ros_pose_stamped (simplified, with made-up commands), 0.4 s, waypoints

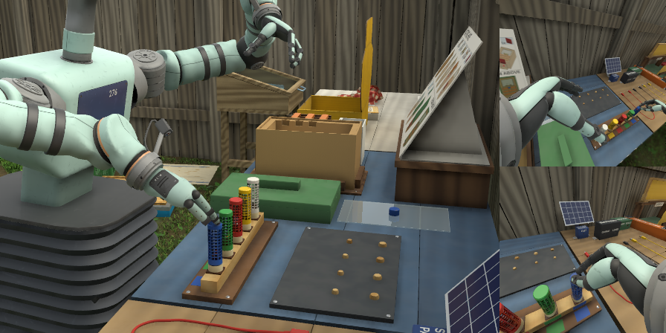R 519 -300 975, 44 52 -73, 77 -64 1, 0, tips 15 30 104, 14 48 105, 5 37 62. L 479 88 1186, -9 -78 -62, -99 2 13, 81, tips 13 10 103, 18 -89 104, 3 -89 105. Base. Camera 926 -1178 1351, -35 89 -29, 93 36 0
right_pose: {position: {x: 0.5192, y: -0.3002, z: 0.9751}, orientation: {x: -0.843, y: -0.395, z: -0.332, w: 0.151}}
right_gripper: {position: 0.0000}
right_thumb: {thumb_x: 0.0146, thumb_y: 0.0296, thumb_z: 0.1042}
right_index: {index_x: 0.0140, index_y: 0.0477, index_z: 0.1048}
right_middle: {middle_x: 0.0053, middle_y: 0.0365, middle_z: 0.0623}
left_pose: {position: {x: 0.4788, y: 0.0875, z: 1.1861}, orientation: {x: 0.651, y: -0.623, z: 0.261, w: 0.347}}
left_gripper: {position: 0.0806}
left_thumb: {thumb_x: 0.0127, thumb_y: 0.0103, thumb_z: 0.1033}
left_index: {index_x: 0.0178, index_y: -0.0890, index_z: 0.1043}
left_middle: {middle_x: 0.0034, middle_y: -0.0895, middle_z: 0.1053}
base: {forward: 0.0000, left: 0.0000, turn_left: 0.000}

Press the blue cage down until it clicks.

right_pose: {position: {x: 0.5206, y: -0.2994, z: 0.9685}, orientation: {x: -0.845, y: -0.393, z: -0.327, w: 0.155}}
right_thumb: {thumb_x: 0.0129, thumb_y: 0.0308, thumb_z: 0.1041}
right_index: {index_x: 0.0132, index_y: 0.0490, index_z: 0.1048}
right_middle: {middle_x: 0.0053, middle_y: 0.0366, middle_z: 0.0616}
left_pose: {position: {x: 0.4809, y: 0.0871, z: 1.1851}, orientation: {x: 0.651, y: -0.623, z: 0.260, w: 0.347}}
base: {forward: 0.0001, left: 0.0001, turn_left: 0.000}
